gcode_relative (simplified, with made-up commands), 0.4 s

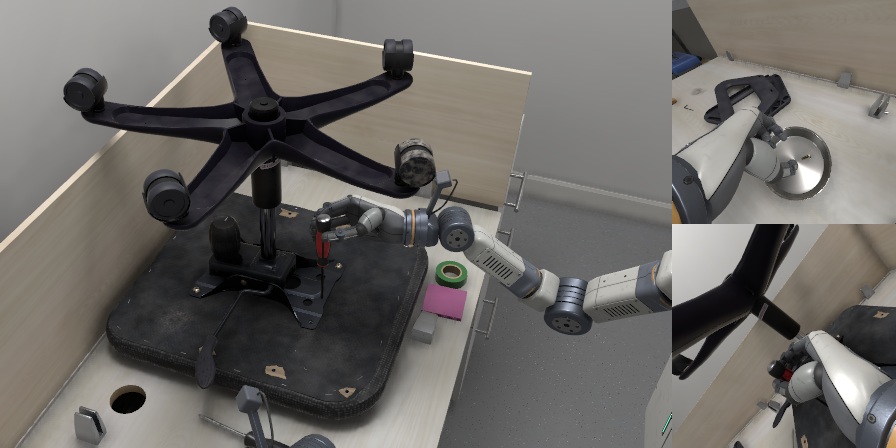R 642 -116 251, 58 82 0, 82 -58 0, 16, tips 14 31 124, 21 62 125, 5 62 124, -12 62 121, -28 60 109. L 655 332 107, 36 -28 -89, -61 -79 0, 20, tips 15 -22 124, 15 -72 125, 7 -43 74, -10 -40 66, -21 -39 59. Camera 344 779 1033, 23 -74 -63, -95 -32 3

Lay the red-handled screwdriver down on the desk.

T1 G91 G1 X0.0 Y0.1 Z0.0 A0.0 B0.0 C0.0 S1.4
T2 G91 G1 X-3.2 Y2.8 Z4.7 A-0.3 B-0.8 C0.0 S20.3
